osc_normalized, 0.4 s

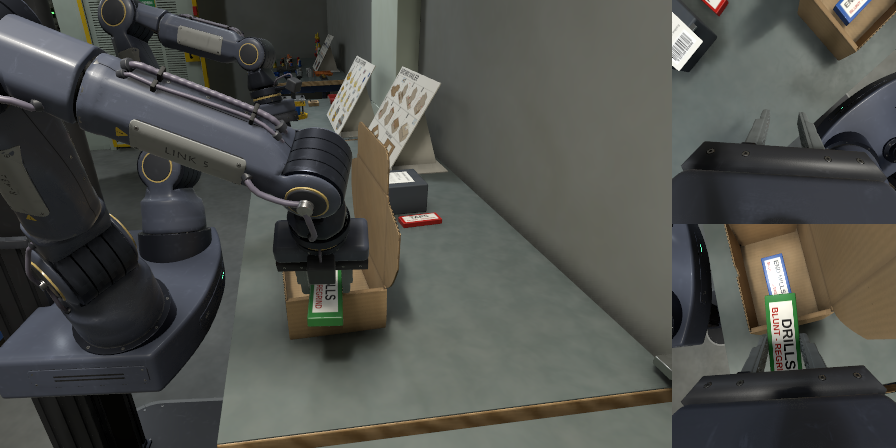R 409 -255 119, 2 47 -88, 100 -3 0, 45. L 317 195 164, 19 -18 -97, -69 -73 0, 40. Base. Camera 419 -777 462, 1 90 -43, 100 -3 -3

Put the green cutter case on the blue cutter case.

[-0.079, 0.550, -0.018, 0.000, -0.008, 0.197, 0.37, 0.000, 0.002, -0.001, 0.000, 0.000, 0.000, 0.28, 0.000, 0.000, 0.000]
